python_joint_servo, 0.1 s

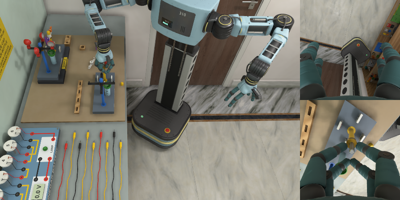R joints 65 57 -69 113 -103 94 78, 439 -221 150, 2 0 -100, -91 42 -1, 14, tips 19 -12 131, 19 18 131, -19 7 131, -19 -6 131. L joints 74 124 -80 131 -85 82 -33, 251 470 194, 0 0 -100, 77 -64 0, 112, tips 19 66 131, 19 -66 131, -19 -66 131, -19 66 131. Torso joints 775. Base. Camera 1180 408 1139, -56 -26 -79, -51 85 8
right.servo_j([1.143, 0.988, -1.211, 1.975, -1.798, 1.644, 1.367])
right.gripper.move(0.014)
right.move_thumb(0.019, -0.012, 0.131)
right.move_index(0.019, 0.018, 0.131)
right.move_middle(-0.019, 0.007, 0.131)
right.move_ring(-0.019, -0.006, 0.131)
left.servo_j([1.297, 2.162, -1.389, 2.278, -1.482, 1.435, -0.576])
left.gripper.move(0.112)
left.move_thumb(0.019, 0.066, 0.131)
left.move_index(0.019, -0.066, 0.131)
left.move_middle(-0.019, -0.066, 0.131)
left.move_ring(-0.019, 0.066, 0.131)
torso.move(0.775)
base.move(0.000, 0.000, 0.000)

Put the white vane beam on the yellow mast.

right.servo_j([1.143, 0.989, -1.211, 1.976, -1.798, 1.643, 1.367])
right.gripper.move(0.017)
right.move_thumb(0.019, -0.014, 0.131)
right.move_index(0.019, 0.020, 0.131)
right.move_middle(-0.019, 0.009, 0.131)
right.move_ring(-0.019, -0.008, 0.131)
